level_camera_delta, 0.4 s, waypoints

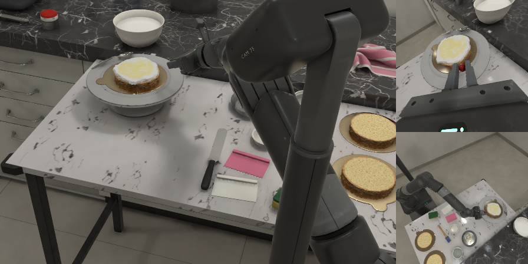R -46 774 1317, -67 51 55, 64 0 77, 17. Camera 944, 2 62 79, 100 -3 0

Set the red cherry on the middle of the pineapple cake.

R442504526500499500499
